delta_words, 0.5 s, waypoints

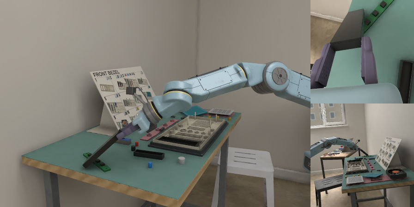R -97 239 738, -84 55 3, 4 0 100, 41. Base. Camera 352, 0 21 98, 100 0 0

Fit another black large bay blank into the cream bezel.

R right 36 down 5 away 11 tipnear 1 tipright 3 close 9
